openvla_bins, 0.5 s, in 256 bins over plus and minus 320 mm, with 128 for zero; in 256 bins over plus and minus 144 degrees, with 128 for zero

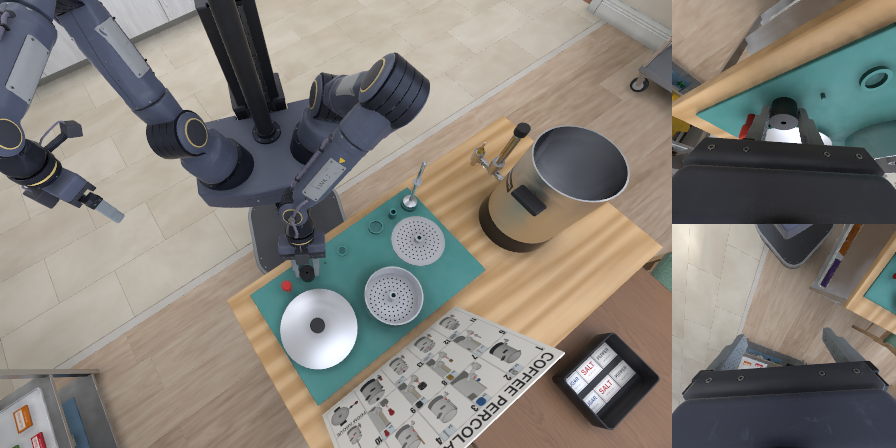R -495 -37 668, 3 40 91, 91 36 -20, 110. L -77 125 867, 5 74 67, 100 -7 -1, 39. Base. Camera 872, -3 -40 -91

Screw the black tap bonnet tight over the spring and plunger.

128 128 128 128 128 128 255 128 120 109 128 128 128 68 128 128 128
